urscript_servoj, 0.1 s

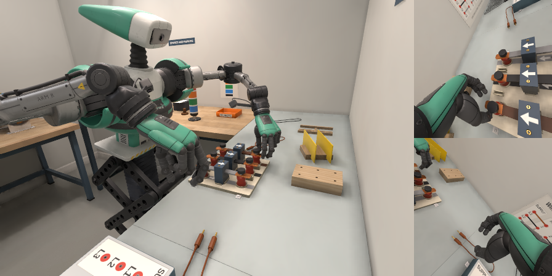R joints 117 92 -93 122 90 -66 11, 462 -324 990, -1 0 -100, 94 35 -1, 32, tips 15 23 124, 24 71 125, 7 71 126, -10 40 66, -22 39 59. L joints 104 54 -102 111 84 -47 9, 508 104 867, -4 4 -100, -64 77 5, 40, tips 13 -16 125, 24 -71 125, 7 -71 125, -10 -40 66, -22 -39 59. Torso joints 199. Base. Camera 701 -631 1216, -47 81 -36, 88 48 -6
servoj([2.0366, 1.6039, -1.6224, 2.1290, 1.5715, -1.1496, 0.1996]) # right
rq_move(169) # right
set_thumb([0.015, 0.023, 0.124]) # right
set_index([0.024, 0.071, 0.125]) # right
set_middle([0.007, 0.071, 0.126]) # right
set_ring([-0.010, 0.040, 0.066]) # right
set_little([-0.022, 0.039, 0.059]) # right
servoj([1.8154, 0.9397, -1.7766, 1.9301, 1.4690, -0.8245, 0.1535]) # left
rq_move(148) # left
set_thumb([0.013, -0.016, 0.125]) # left
set_index([0.024, -0.071, 0.125]) # left
set_middle([0.007, -0.071, 0.125]) # left
set_ring([-0.010, -0.040, 0.066]) # left
set_little([-0.022, -0.039, 0.059]) # left
set_torso([0.199])
set_base([0.000, 0.000, 0.0000])

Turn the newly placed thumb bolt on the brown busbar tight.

servoj([2.0371, 1.6078, -1.6221, 2.1302, 1.5733, -1.1493, 0.1970]) # right
set_little([-0.021, 0.039, 0.059]) # right
servoj([1.8120, 0.8950, -1.7702, 1.9168, 1.4453, -0.8229, 0.1957]) # left
rq_move(174) # left
set_thumb([0.015, -0.026, 0.124]) # left
set_middle([0.007, -0.072, 0.125]) # left
set_little([-0.021, -0.040, 0.060]) # left
